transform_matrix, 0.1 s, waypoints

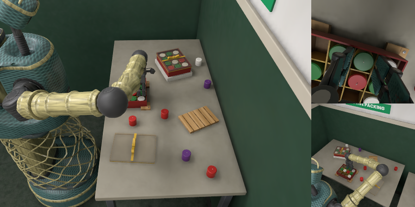R 603 81 68, 1 0 -100, 6 -100 0, 48. Base. Camera 698 -1057 1098, -1 71 -71, 100 2 1
matrix: 0.998 0.062 0.007 0.603 0.062 -0.998 -0.001 0.081 0.007 0.001 -1.000 0.068; gripper: 0.048
base: 0.000 0.000 0.000

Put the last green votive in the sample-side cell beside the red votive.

matrix: 0.998 0.062 0.009 0.602 0.062 -0.998 -0.005 0.082 0.009 0.005 -1.000 0.068; gripper: 0.051
base: 0.000 0.000 0.001
